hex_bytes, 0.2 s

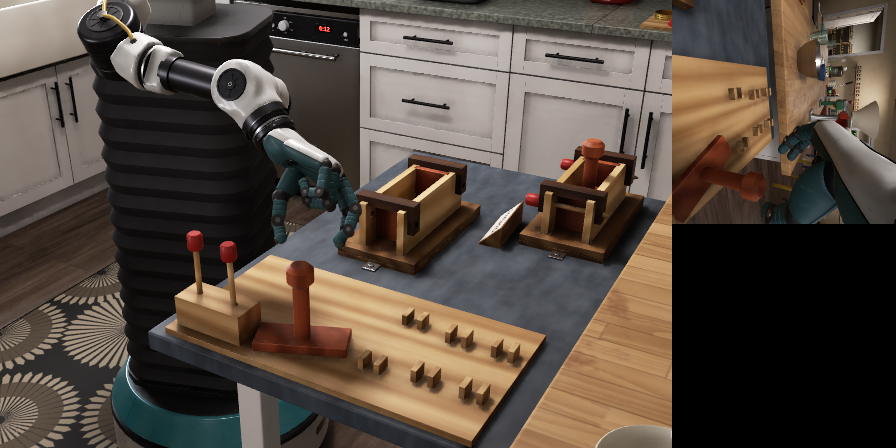R -39 477 957, -8 74 -67, 99 0 -12, 60, tips 15 9 124, 24 84 125, 6 84 126, -10 40 66, -21 39 60. Base. Camera 638, -1 43 90, 100 1 0

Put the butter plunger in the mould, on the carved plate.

7817B18708207C08295F4800800800800800800800800800800800800800800800800800800
